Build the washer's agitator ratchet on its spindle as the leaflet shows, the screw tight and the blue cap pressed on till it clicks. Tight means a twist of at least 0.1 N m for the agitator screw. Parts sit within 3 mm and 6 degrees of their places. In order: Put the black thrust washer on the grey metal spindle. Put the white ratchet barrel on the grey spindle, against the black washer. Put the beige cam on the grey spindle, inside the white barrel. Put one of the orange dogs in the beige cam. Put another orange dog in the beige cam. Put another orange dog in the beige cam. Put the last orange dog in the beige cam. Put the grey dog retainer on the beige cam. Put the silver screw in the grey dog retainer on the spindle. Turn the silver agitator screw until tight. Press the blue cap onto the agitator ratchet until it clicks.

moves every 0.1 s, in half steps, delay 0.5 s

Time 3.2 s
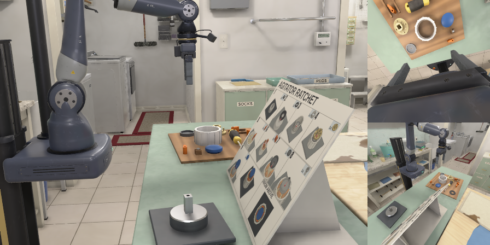C514 R502541569500600500505500400110e424459550

R499500498500502500500
hold
hold
hold
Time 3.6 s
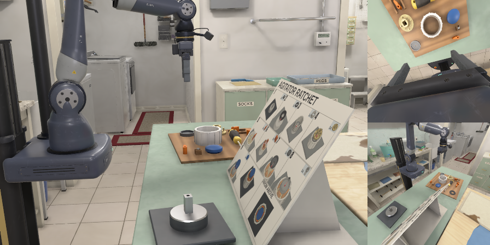C514 R501540575500600500505500400110e423459552

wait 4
R499498498
hold
hold
hold
R514508490
R532516480500500500493
R554528471
R573538464502500499493
R587546455
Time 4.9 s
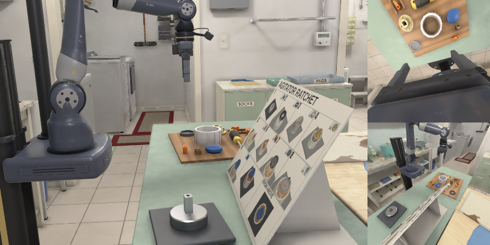C514 R501540574500600500504500400110e423459552

R592548452499500498494
R596550451
R596550451499500498494
R594548451
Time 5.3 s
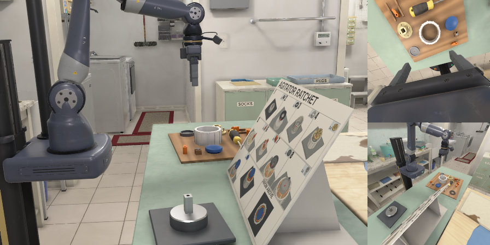C514 R510545570500600500504500400099e430460552

R596550451499500498494
R596550451
R593550454499500498496
R582552459
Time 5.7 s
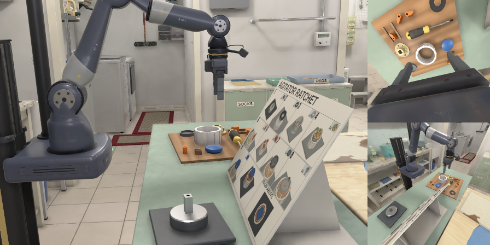C514 R531555560500600500504500400088e449468551

R565554466
R537550478
R513540494
R500522500
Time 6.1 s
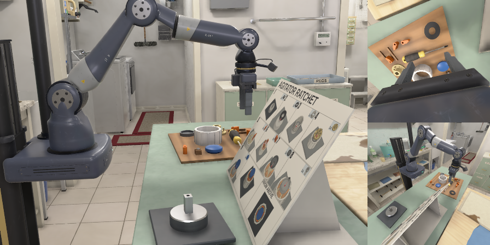C514 R552567549500600501504501400076e469483548

hold
hold
hold
hold
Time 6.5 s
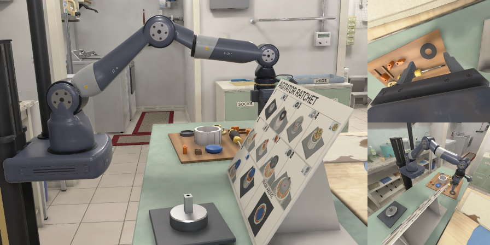C514 R564578543500600500504501400076e482499545

R498498501
hold
R497496503
hold
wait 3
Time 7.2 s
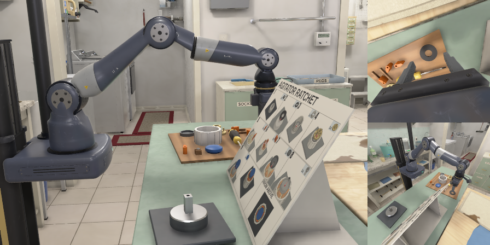C514 R564580544500600500504500400076e482500545

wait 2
R496518499
R494538500
R494550500
R494550500
R496548499
R498538499500500500500
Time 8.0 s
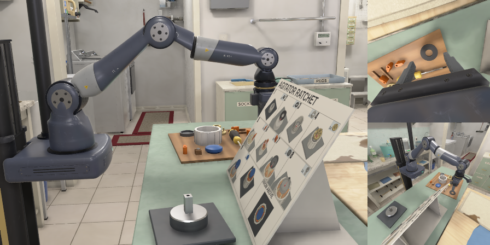C514 R564580544500600500504500400076e482500545

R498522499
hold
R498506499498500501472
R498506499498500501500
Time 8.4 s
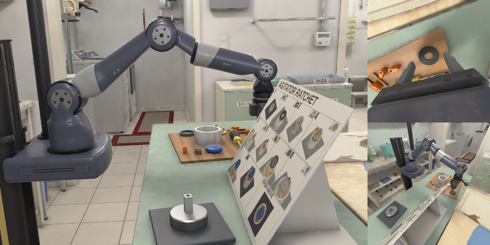C514 R563590544500600500504500400076e484502545

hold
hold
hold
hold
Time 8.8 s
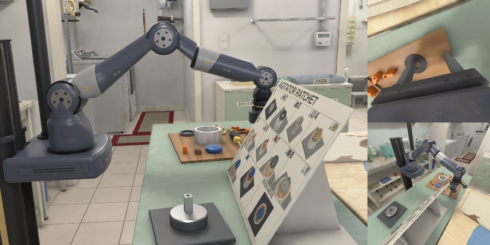C514 R563595544500600501504501400076e485504545

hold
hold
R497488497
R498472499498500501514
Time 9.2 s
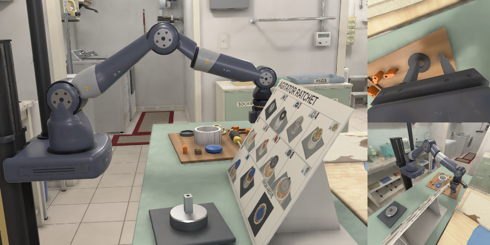C514 R563595545500600501505501400049e485504545

R497466511
R494472523498500501524
R494484529
R493492527500500500500
R495496518
hold
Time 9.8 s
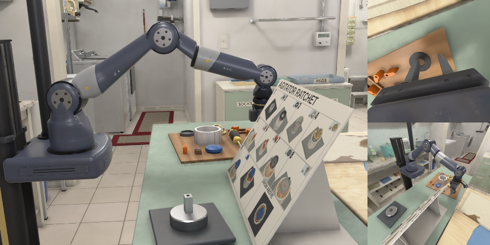C514 R563592544500600501504501400052e484503545

hold
hold
hold
hold
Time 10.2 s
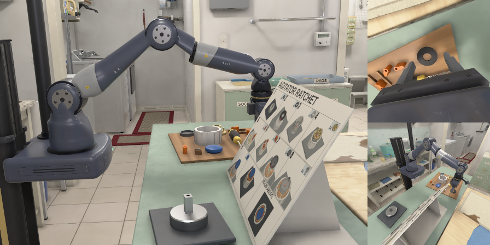C514 R562589550500600500505500400076e483501548

R497500497
hold
hold
hold
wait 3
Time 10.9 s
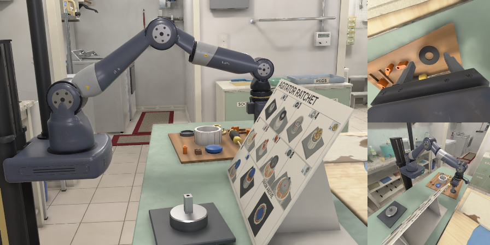C514 R562589551500600500505500400076e483501548

R499512498
R499526498
R498530499
R498526499
R498516499
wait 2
R498498501500500500472
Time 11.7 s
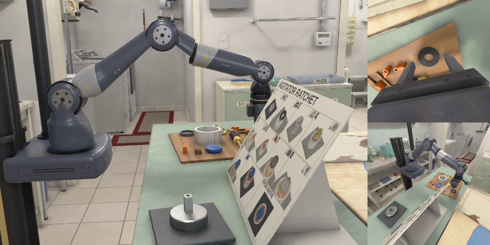C514 R562592550500600500505500400076e484502548

hold
hold
hold
hold
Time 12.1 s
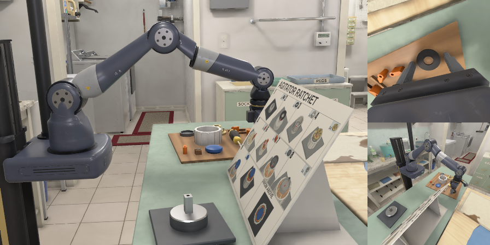C514 R562595550500600500505500400076e485504548

hold
hold
R499498498500500500490
hold
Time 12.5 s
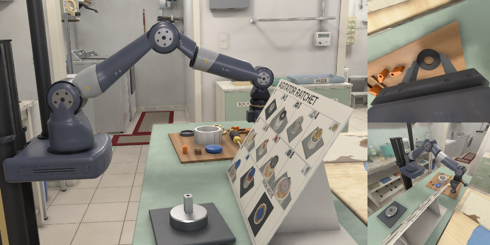C514 R562595551500600500505500400056e485504548

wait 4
R498478501
R498452499
R498422499
R492402494
R460412478500504500500
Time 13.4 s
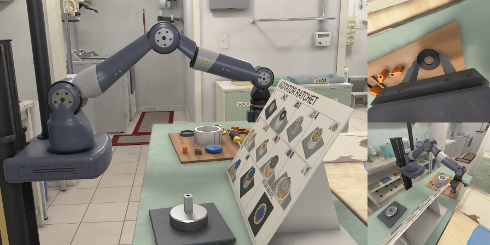C514 R562595550500600500505500400055e485504548

R425434458500510500500
R400464444500514500500
R392490438501514502500
R390500433501516502500
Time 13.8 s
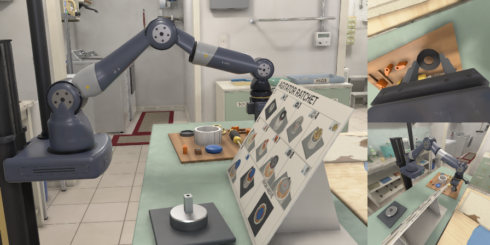C514 R562586550500600500505500400055e482500548

R399498426501516502500
R405498413500516500500
R417500404500516500500
R432500391499518502500
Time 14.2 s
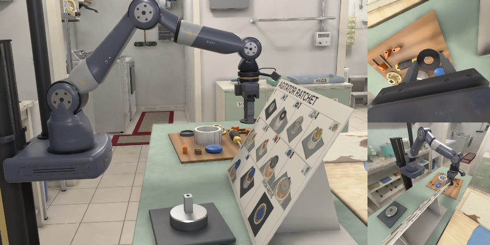C514 R548572542501600500498500400055e469483544

R447500386499518502500
R460500378498518501500
R469500374498518501500
R477502375498516501500
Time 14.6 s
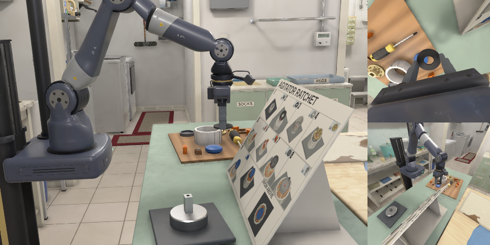C514 R526572526501600501486501401055e454471538

R481502372498516501500
R481500372500518500500
R481500374500518500500
R479502375498518501500
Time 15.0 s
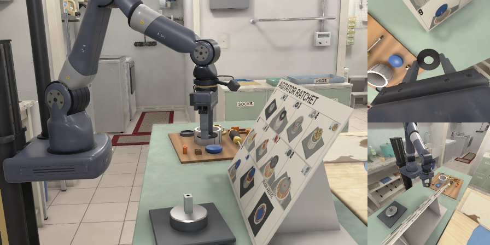C514 R514572501500600501473501404055e447469528

R479502375498516499500
R481500372498516499500
R480500377498516501500
R482504382498516501500
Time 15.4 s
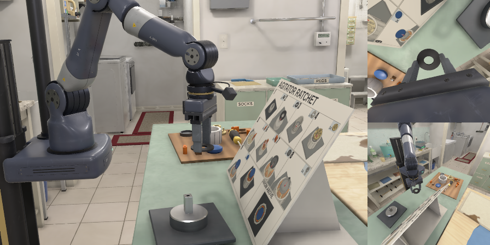C514 R509572473500600501460501408055e449474515

R483510394500516500500
R489522434500510500500
R493530469
R498520492
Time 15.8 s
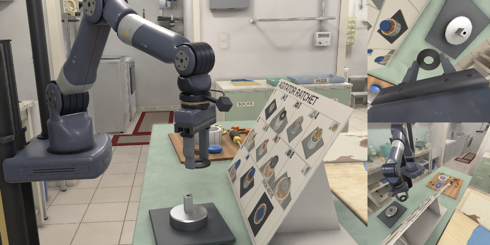C514 R505572445500600501449501414055e450483500

hold
hold
hold
hold
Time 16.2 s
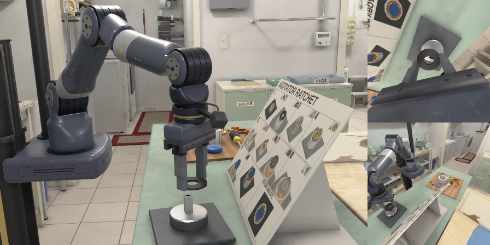C514 R502575423499600501440501420055e451496487

hold
R501498504
hold
R499498504
hold
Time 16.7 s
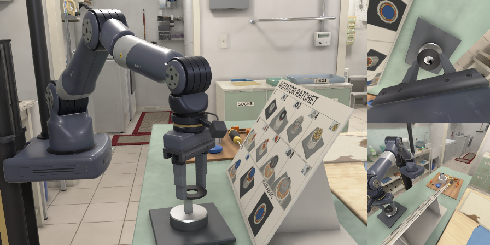C514 R502578422500600501440500420055e452498486

hold
hold
hold
hold
R496500501
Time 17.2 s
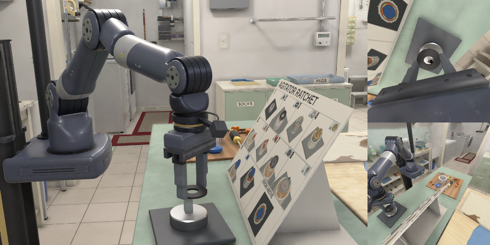C514 R502578422500600501440500420055e452497486

R492502502
R490502503
R490502501
R492504500
R494506502
R497508503
R497510503
R499510502
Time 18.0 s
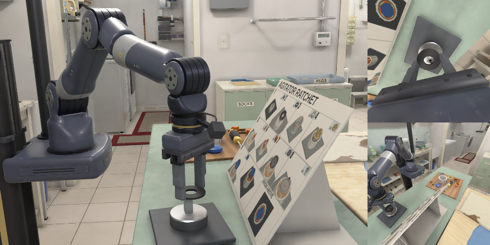C514 R501579423500600501440500420055e451497486

R498508501
R498508501
R499508502
R501508502
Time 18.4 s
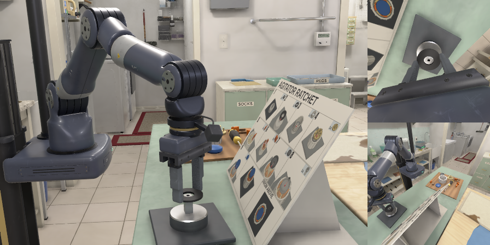C514 R500580423500600501440500420055e451497486

R501508502
R498508501
R499508502
R499510502
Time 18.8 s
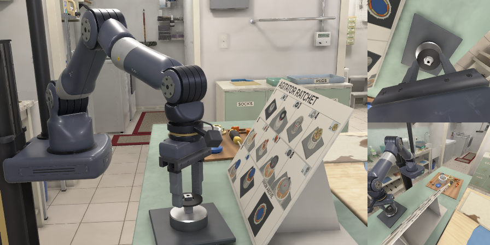C514 R499583422499600501440500420055e451497486

R499510502
R498510501
R498508501
R498508501
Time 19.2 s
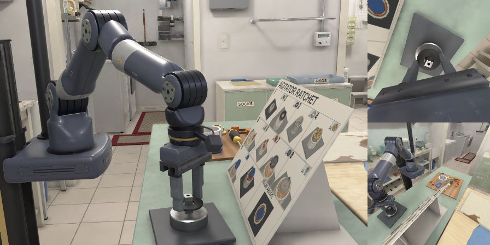C514 R500585423500600501440500420055e451498485

R499508502
R499506502
hold
R499504502499500498500
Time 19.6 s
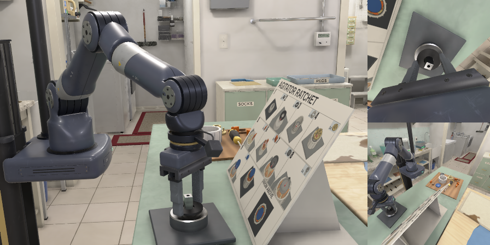C514 R500587423500600501440500420055e452499485

hold
R499504502500500500500
R498498501
hold
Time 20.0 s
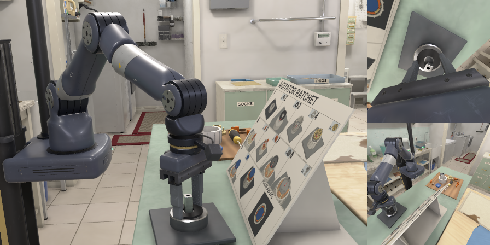C514 R499589422500600500440500420055e452499485

hold
R501498502
R501498502500500500515
hold
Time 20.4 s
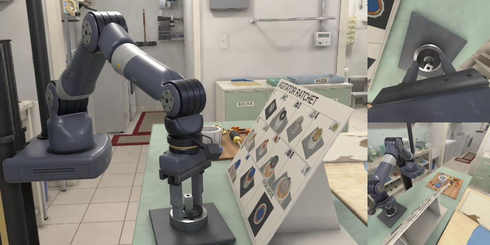C514 R499589422500600500440500420055e452499485

hold
hold
hold
hold
R499482502
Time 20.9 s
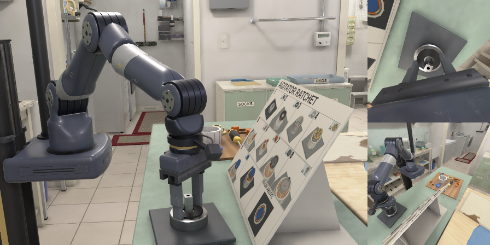C514 R500589422500600500440500420059e452499485

R499462504
R501434510
R502416522500500500504
R508434560
R513464598500500500504
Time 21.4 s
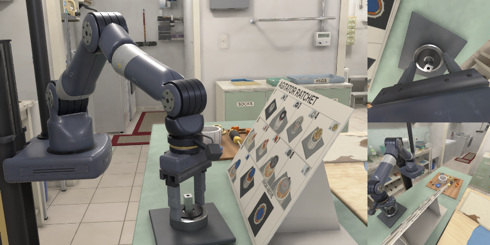C514 R499588423500600500440500420070e452499485

R516486618
R515494621500500500503
R515498621
R515498621502500499504
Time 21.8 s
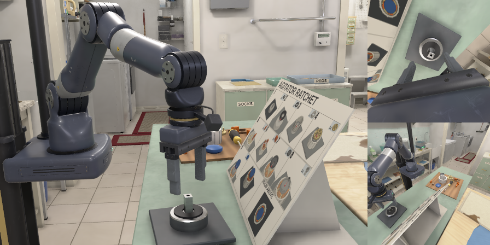C514 R500574426500600500440500420074e450493489

R515498621
R515500621502500501504
R517500620
R517500620500500500503
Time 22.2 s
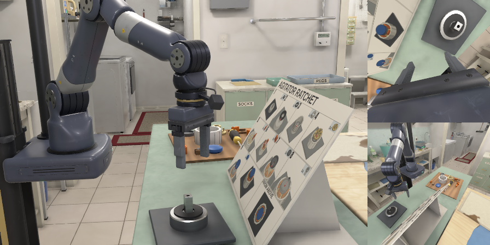C514 R504571452500600499440500420081e448480503

R514498619
R516498618502500499504
R516500618
R517500620502500499504
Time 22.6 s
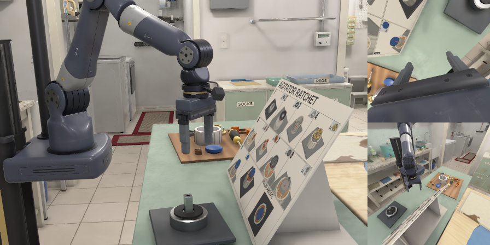C514 R507572478500600500440500420089e446472517

R515500621
R514500619502500499503
R516500618
R516500618502500501504
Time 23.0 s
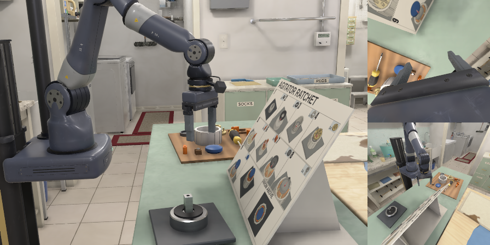C514 R511572505500600499440500420096e445468529

R516500618
R516502616502500499503
R514510609
R513522592
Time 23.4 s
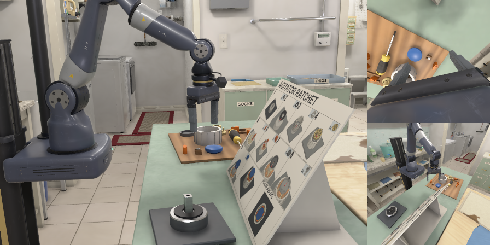C514 R514572531500600500440500420103e445466540

R507534552
R502536514
R499524498
R499508498500500500500
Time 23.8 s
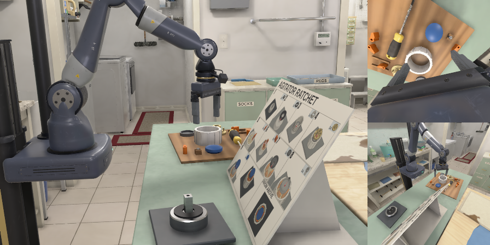C514 R518572557500600500440500420110e447467549

hold
hold
hold
hold
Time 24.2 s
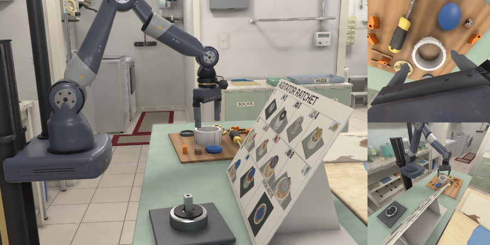C514 R519579567500600500440500420110e452471555

R499498496
R498498494
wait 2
R498500499
hold
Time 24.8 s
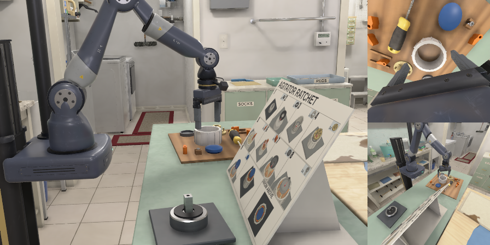C514 R520580567500600500440500420110e453471555

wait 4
R498516501
R497534503
R497542503
R498538501
R499522498
hold
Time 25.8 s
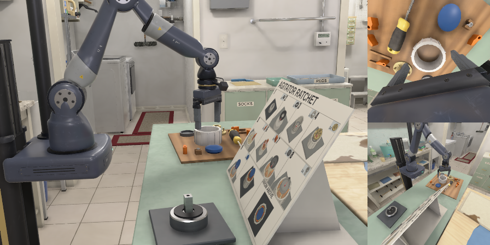C514 R519580567500600500440500420110e453471555

R498500499
R498500499500500500472
hold
hold
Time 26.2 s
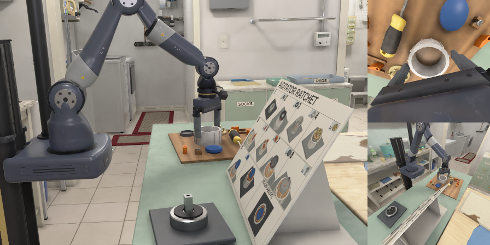C514 R519588567500600500440500420110e457474556

hold
hold
hold
hold
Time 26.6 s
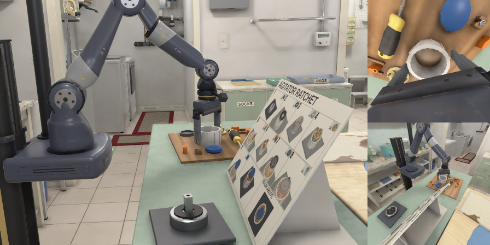C514 R519589567500600500440500420108e458474556

hold
R499478498
R499452498
R499422498
R498402492
R492410461500502500500
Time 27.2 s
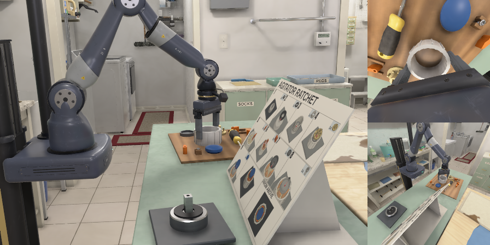C514 R519589567500600500440500420093e458474556

R489430422500504500500
R485464394500506500500
R481488380500508500500
R481498374500508500500
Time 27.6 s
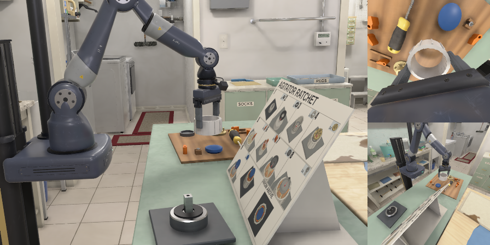C514 R519577567500600500440500420093e453471555

R481502374498508501500
R483502372498508501500
R481500374498508501500
R481500374498508499500
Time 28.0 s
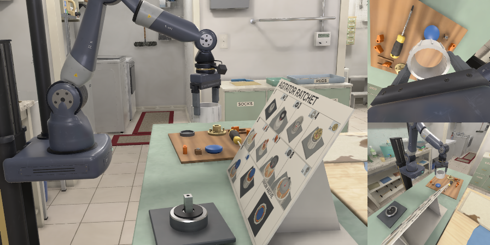C514 R517565549500600500437500423093e444465548

R481502372498508499500
R481502374500508500500
R483500372500508500500
R483500374498508501500
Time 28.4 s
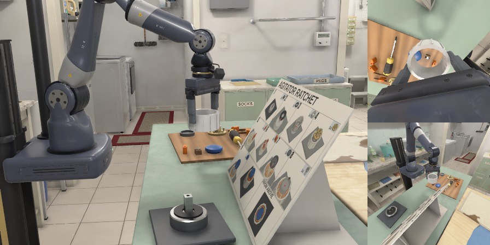C514 R513565521500600501432500427093e442465538

R484502375498506501500
R482502376498506501500
R481500374498508501500
R481500374498508501500
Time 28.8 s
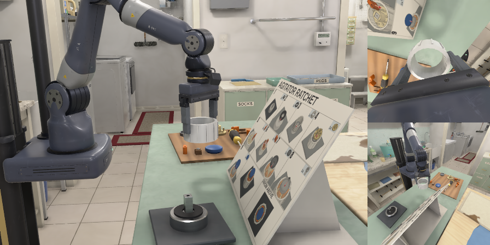C514 R509565493500600501428501431093e442467528

R481502374498508499500
R482502376499508498500
R483502380500508500500
R485516392498506501500
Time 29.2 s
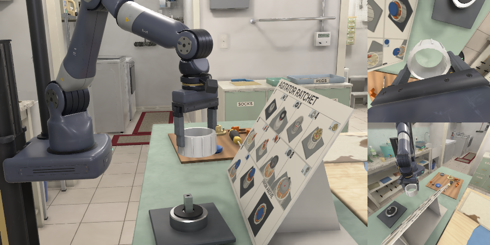C514 R505565465500600501424500435093e445472515

R486534410498506501500
R491544450
R496542487
R499524504
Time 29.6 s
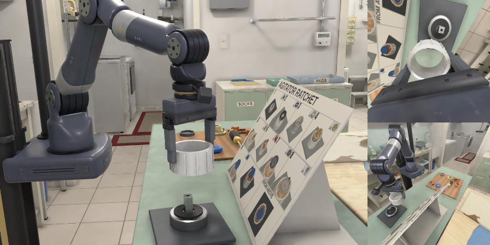C514 R502566438500600501420501440093e448482500

hold
R501498502
hold
hold
